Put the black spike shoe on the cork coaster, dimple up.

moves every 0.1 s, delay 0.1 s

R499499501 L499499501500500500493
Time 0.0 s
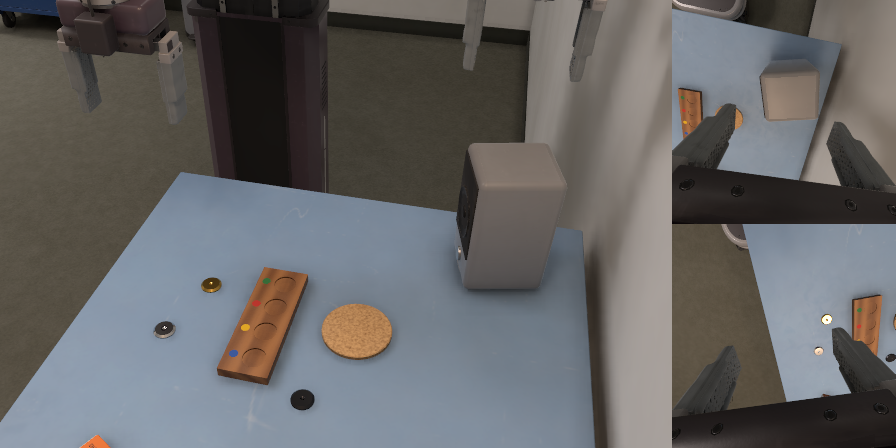C540 R444596414500600499597500477094e427486457 L546580407500600500597500477094e523470447

L496501498
L490504493499500500492
L481508485
L473513478499500500493
L468517472
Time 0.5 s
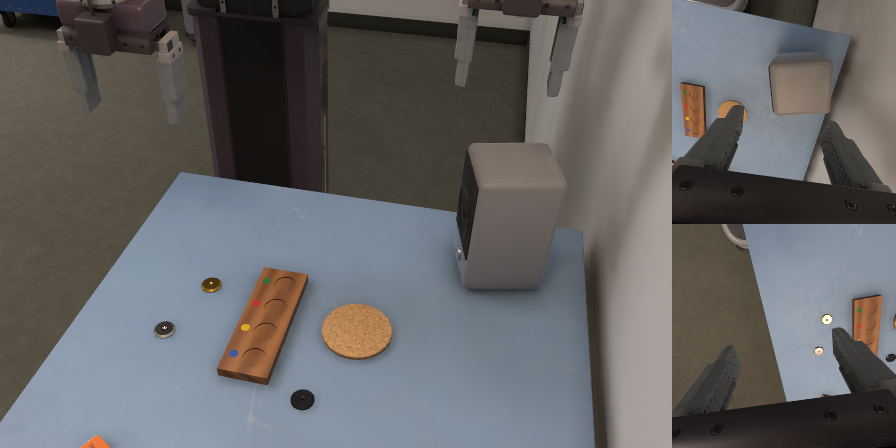C540 R444596414500600500597500477094e427486457 L539584400500600499597499477072e520474442

L465519469498500501493
L463520468
R500499502 L464521469497500501493
L464522469
L465522470497500501492
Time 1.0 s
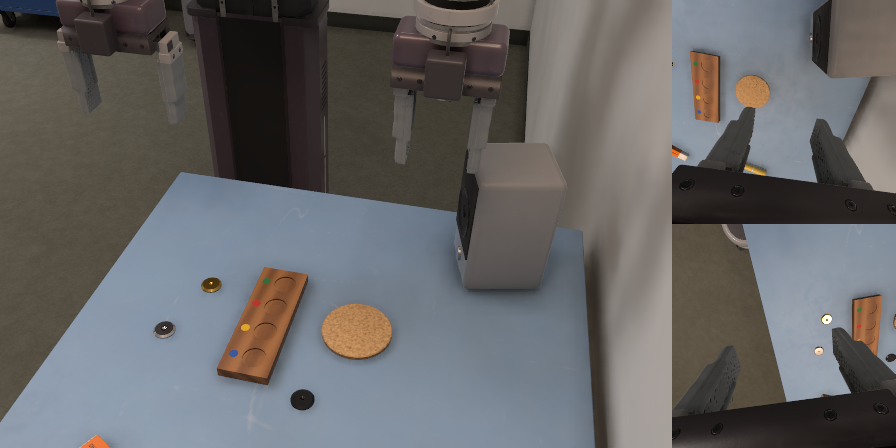C540 R444596414500600500597500477094e427486457 L519596382499600497597500477058e511485429

L464524469497500501500
L465525469497500501493
L466526470497500501500
L467528470497500501500
L468531471497500501500
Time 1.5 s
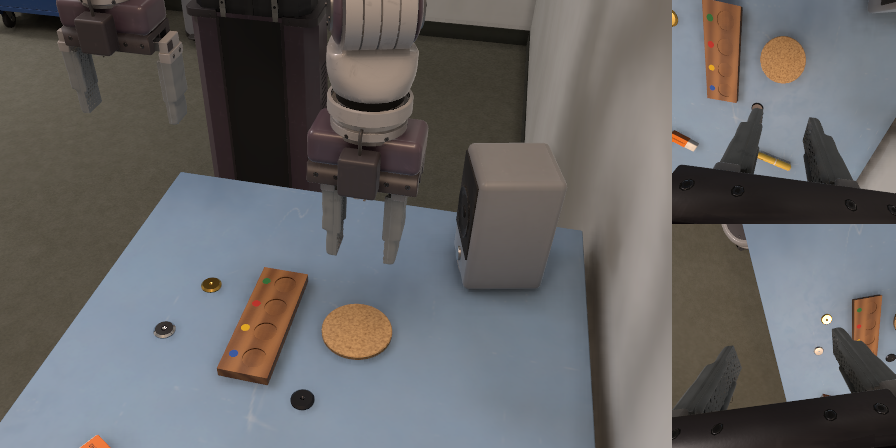C540 R444596414500600500597500477094e427486457 L501611365498600493597500477043e501503418

L470533473497500500500
L474534476497500500500
L479536481
L486532487498500501500
L493522493
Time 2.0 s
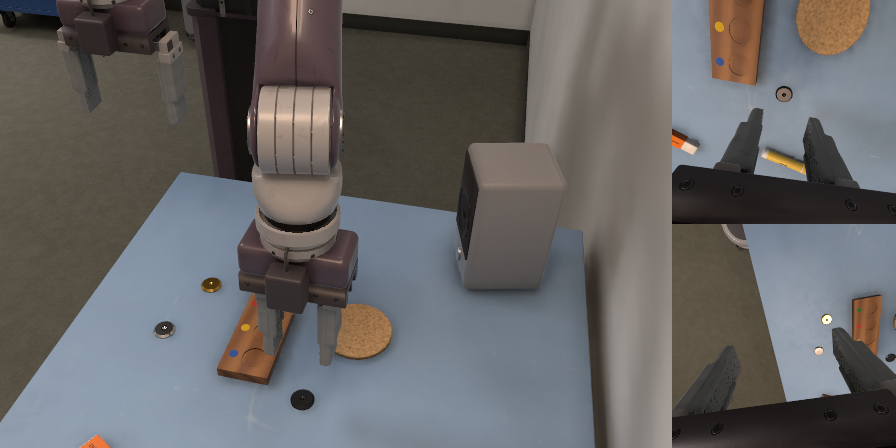C540 R444596414500600500597500477094e427486457 L489630353498600491597500477043e493529413

L497513498
L499504500
hold
hold
hold
hold
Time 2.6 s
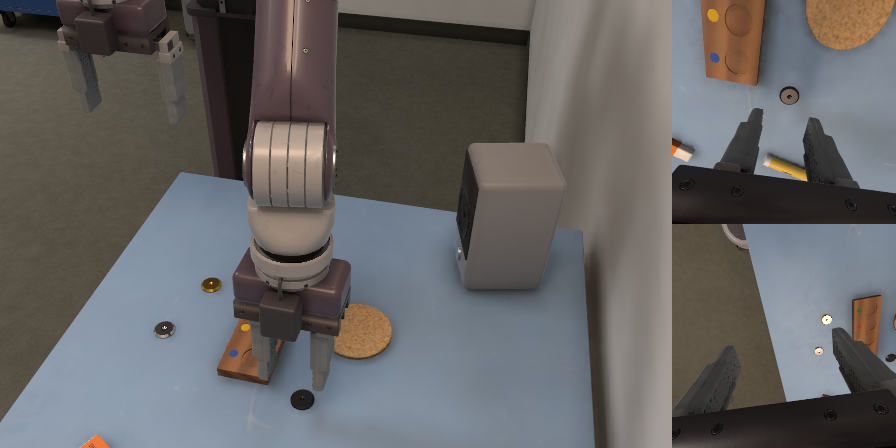C540 R444596414500600500597500477094e427486457 L488633352497599490597500477043e493533413

hold
L499498502
L499497503
hold
hold
L500500501500500500497
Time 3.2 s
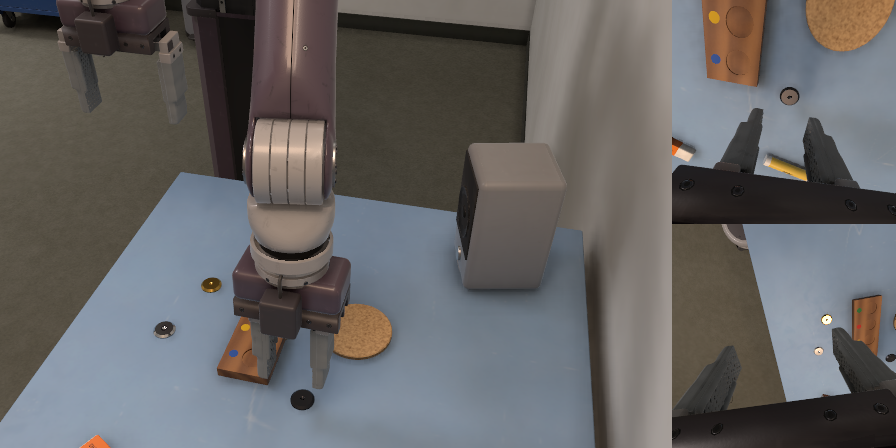C540 R444596414500600500597500477094e427486457 L488633352497599490597500477043e493532413

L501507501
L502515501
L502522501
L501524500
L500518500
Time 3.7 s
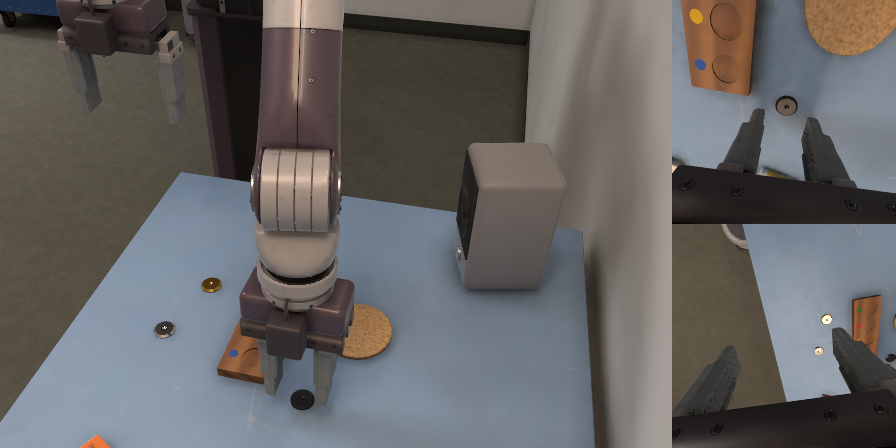C540 R444596414500600500597500477094e427486457 L489642352497600491597500477040e494544414

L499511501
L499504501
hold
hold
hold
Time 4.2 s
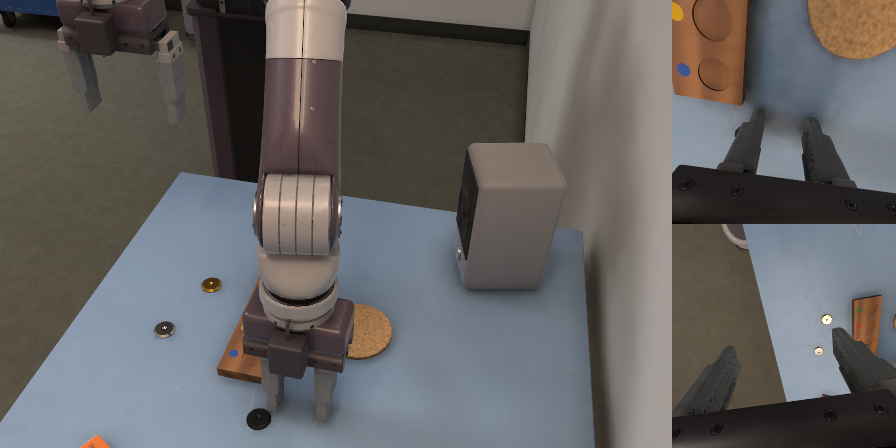C540 R444596414500600500597500477094e427486457 L489645352497599490597500477040e494548415

hold
L499492501
L497485500499500500500
L489478498496500500500
L481477495494500501500
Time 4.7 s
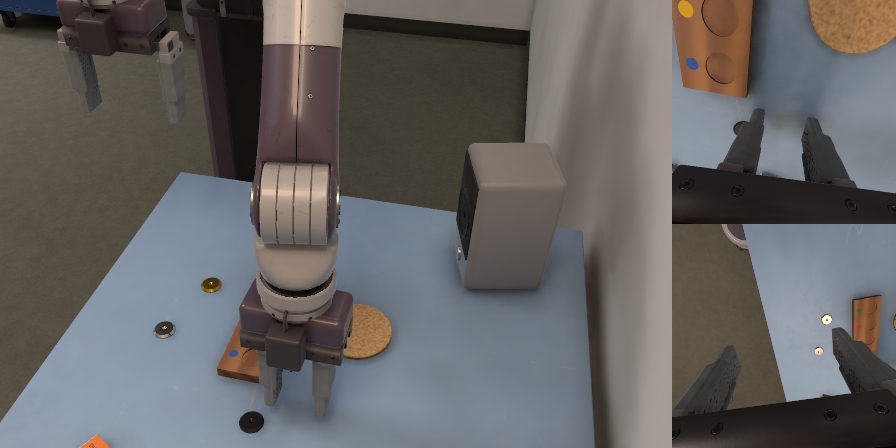C540 R444596414500600500597500477094e427486457 L487640351497599487597500477040e493541413

L475490490494500502500
L473507488495500501500
L482515490497500501500
L492516494
L498512498
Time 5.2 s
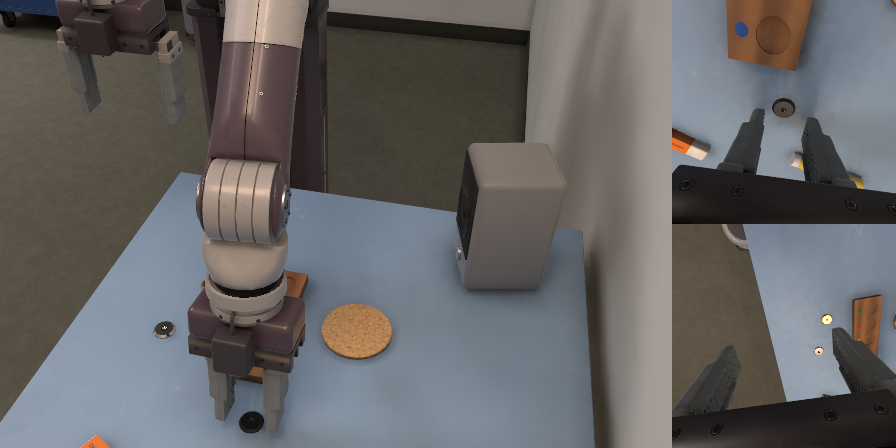C540 R444596414500600500597500477094e427486457 L477643345495598481597500477040e488550415

L499507500499500500500
hold
L500500502
hold
hold
L500498502500500500495
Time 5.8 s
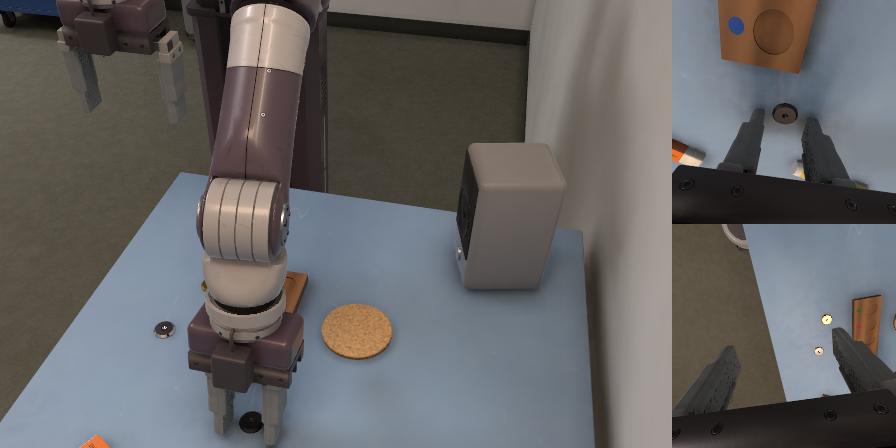C540 R444596414500600500597500477094e427486457 L476645345495598480597500477040e488555417

L499499502
hold
hold
L500498502
L500498502499500500486
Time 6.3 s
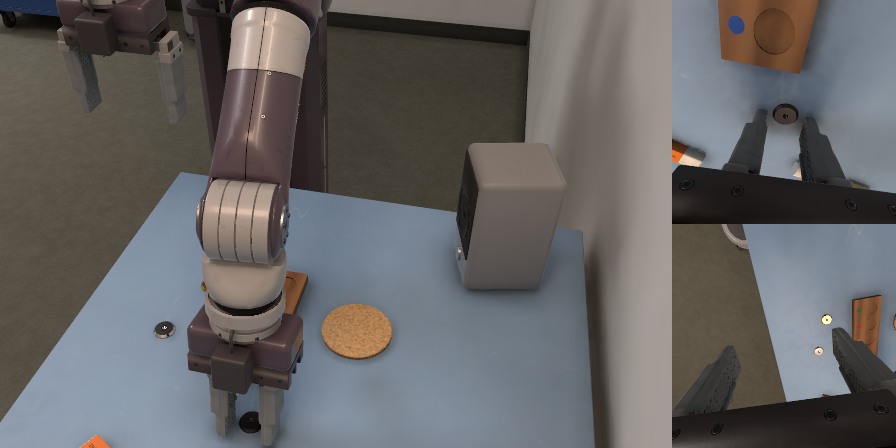C540 R444596414500600500597500477094e427486457 L476645345495598480597500477035e488557417

hold
hold
hold
L500496503500500500495
L500493503
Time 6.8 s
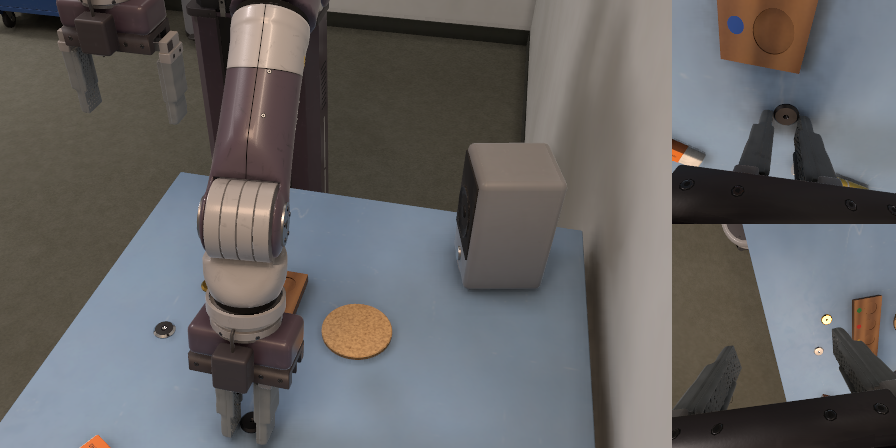C540 R444596414500600500597500477094e427486457 L476645345495598479597500477024e488554416

L500487502
L500481503
L501480504
L501484504
L501490504
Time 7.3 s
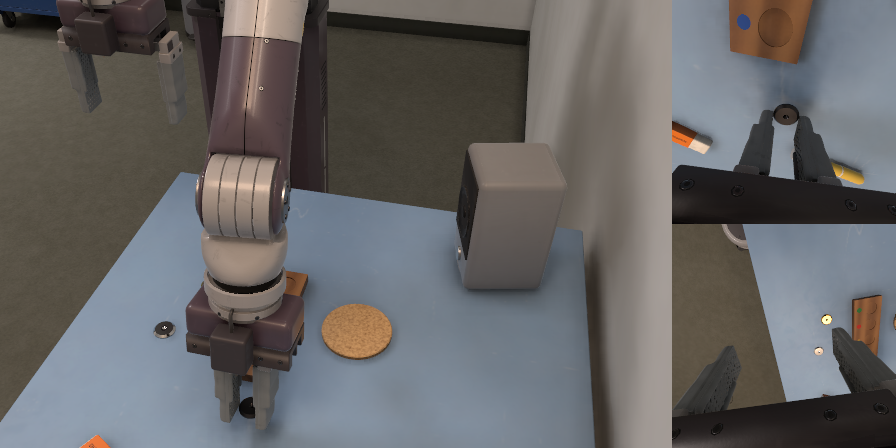C540 R444596414500600500597500477094e427486457 L477638345495598479597500477024e488541414

hold
hold
hold
hold
L504495507
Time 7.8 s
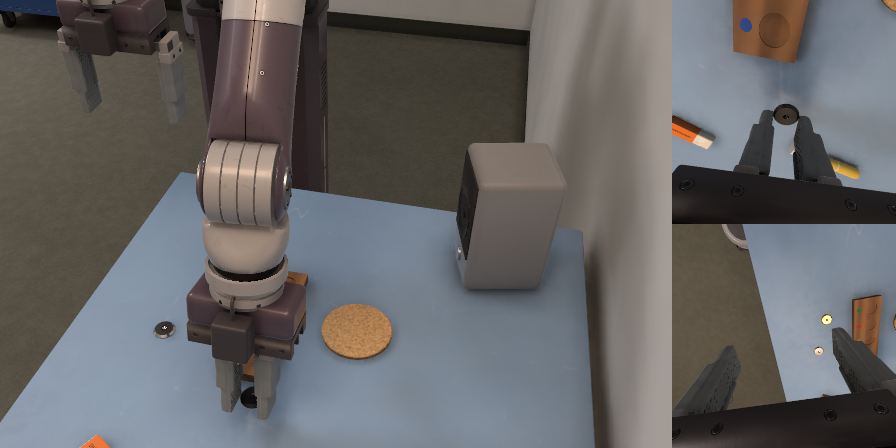C540 R444596414500600500597500477094e427486457 L477637346495598480597500477024e488539414

L511492514
L520490524
L527490533
L532493538
L534498540
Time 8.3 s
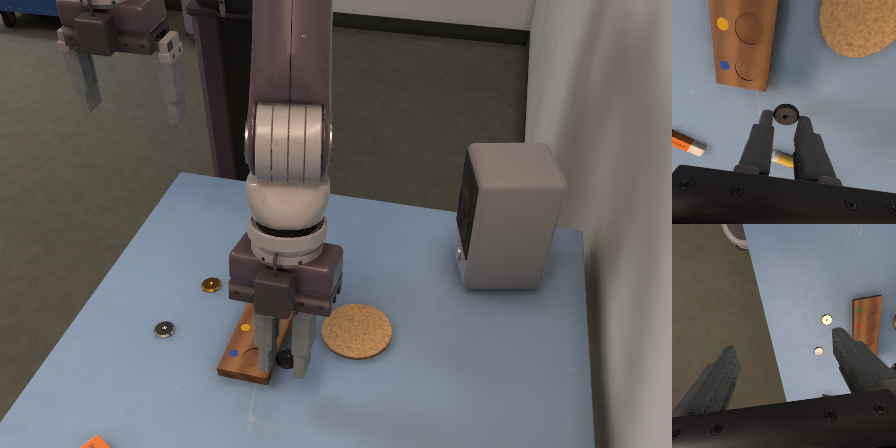C540 R444596414500600500597500477094e427486457 L489633359495598479597500477024e495522415

L533507539
L529514535
L519519523
L509521513
L503515506
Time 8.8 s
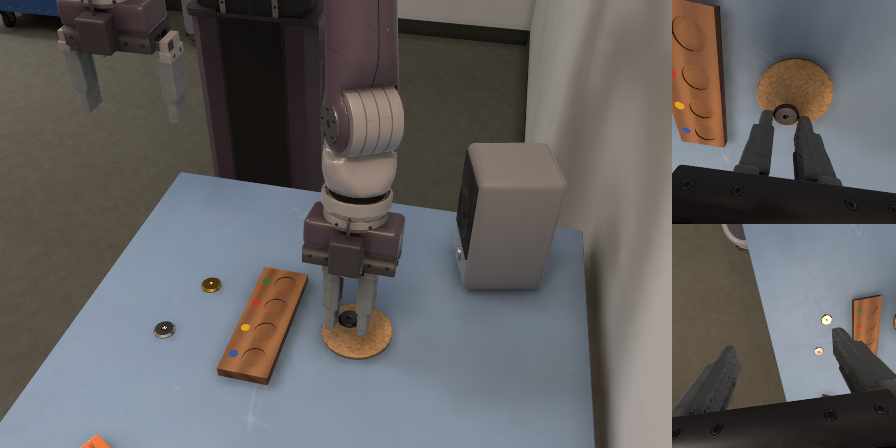C540 R444596414500600500597500477094e427486457 L502641374495598480597500477024e503523418

L500508503
L500503501
hold
hold
hold
L499499501500500500512
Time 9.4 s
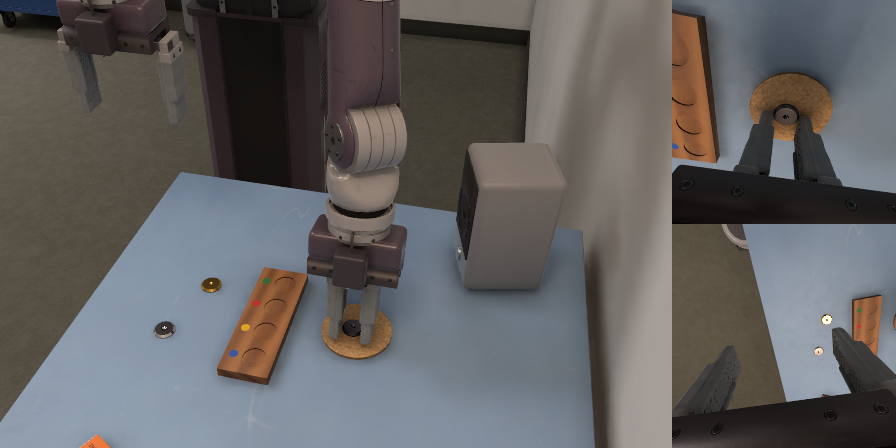C540 R444596414500600500597500477094e427486457 L503644374495598480597500477024e503525418

hold
L499498501
hold
hold
L500493503
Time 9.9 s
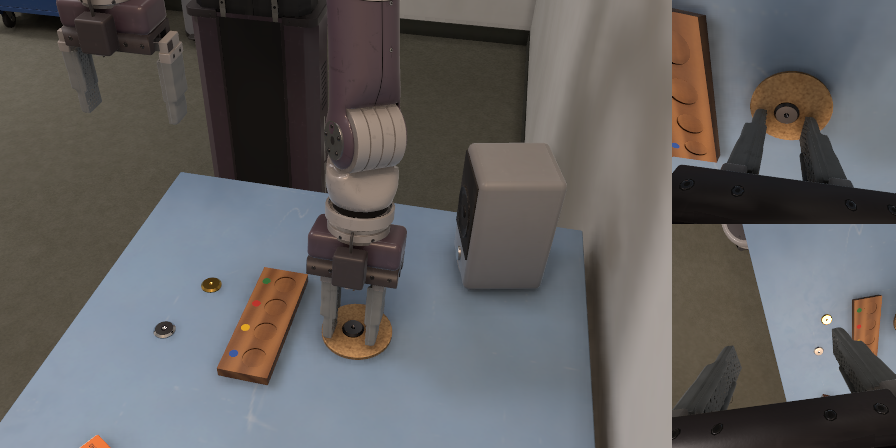C540 R444596414500600500597500477094e427486457 L502643374495598480597500477036e503525418

L500484504500500500509
L501472506
L501462509500500500507
L501457511
L502457511500500500504
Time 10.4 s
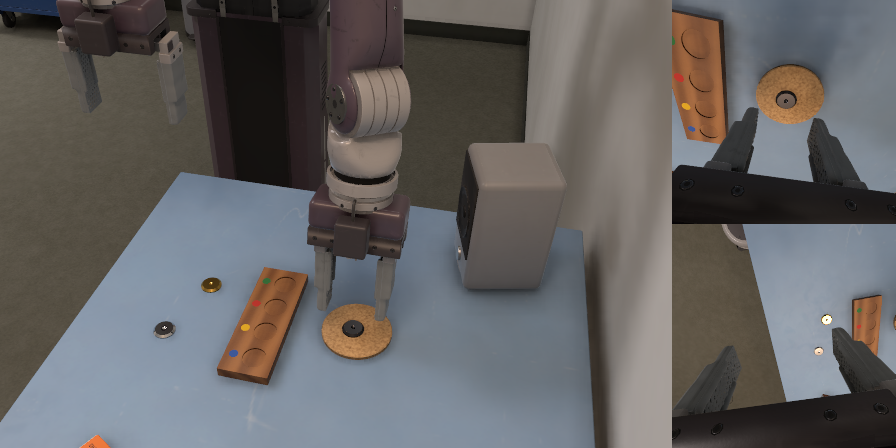C540 R444596414500600500597500477094e427486457 L503630377495598479597500477052e504509422

L502467508
L501479506
L500490503
hold
hold
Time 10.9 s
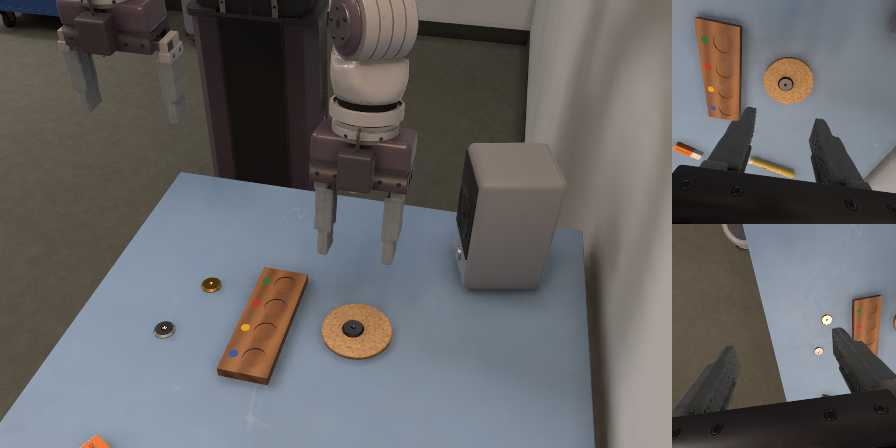C540 R444596414500600500597500477094e427486457 L504618379495598479597500477056e504500425

hold
hold
hold
hold
hold
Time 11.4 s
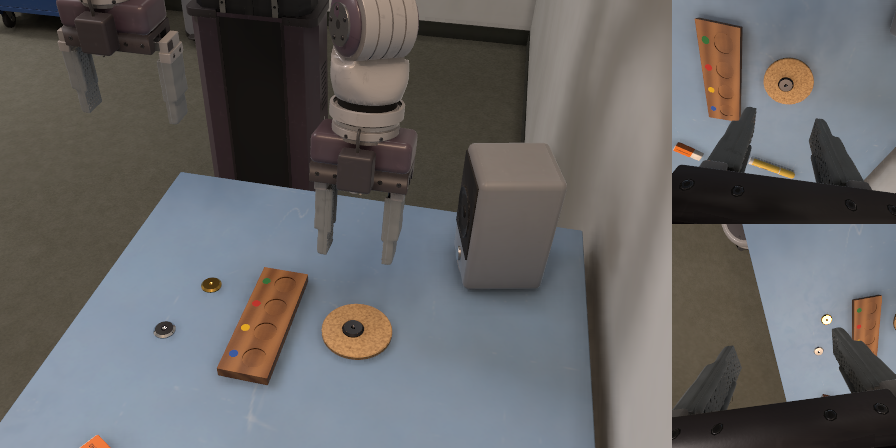C540 R444596414500600500597500477094e427486457 L504618379495598479597500477056e504500425

hold
hold
hold
hold
hold
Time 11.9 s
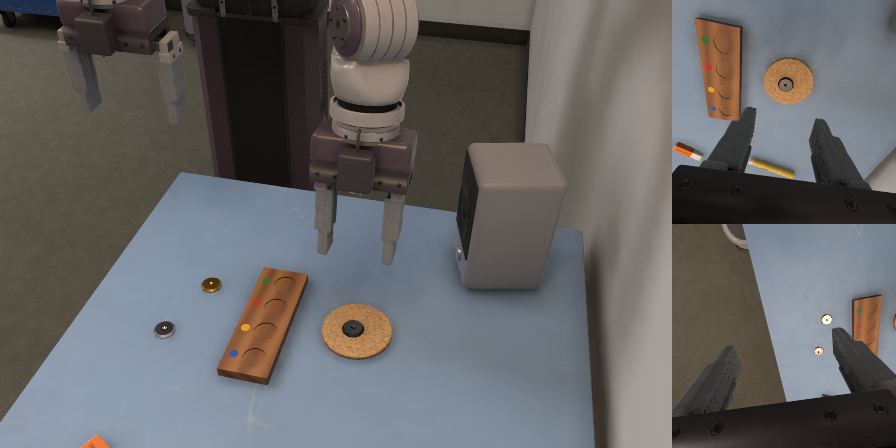C540 R444596414500600500597500477094e427486457 L504618379495598479597500477056e504500425

done
